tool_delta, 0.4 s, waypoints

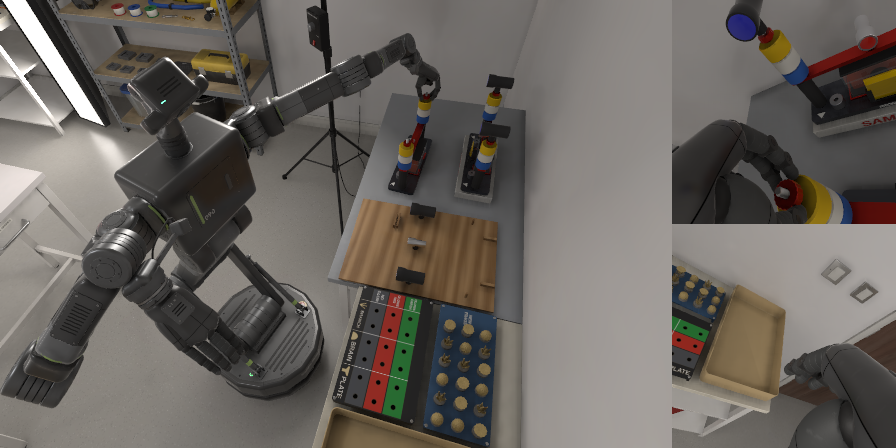R -252 676 278, 0 100 -1, 84 0 -54, 96, tips 15 -12 123, 21 106 124, 4 106 125, -13 107 122, -28 104 102. L 295 898 1286, 0 100 0, -99 0 -13, 20, tips 17 -30 124, 25 -67 126, 6 -62 124, -10 -41 58, -22 -41 52. Base. Camera 1126, -4 79 61, 100 5 0

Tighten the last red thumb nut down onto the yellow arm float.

R500500500 L499500500500500488485t499495498i500505499m500502500r499499499l500499499 B500500500
